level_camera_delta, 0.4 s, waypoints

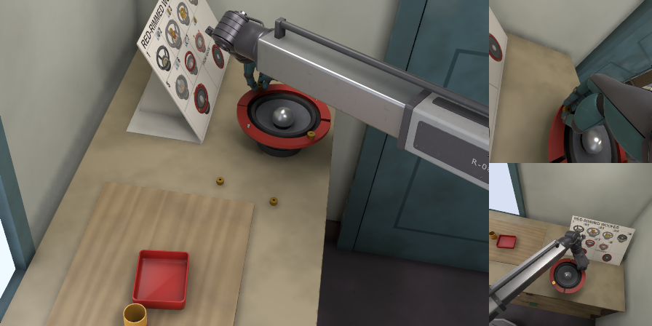R 98 943 1252, 1 100 0, 75 -1 66, 9, tips 15 36 121, 24 60 122, 6 59 122, -8 31 75, -17 31 66. Base. Camera 1059, 5 70 72, 100 -7 0

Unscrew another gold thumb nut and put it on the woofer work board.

R502500500498421500491t501519492i499492498m500490495r500498494l501500494 B500500500
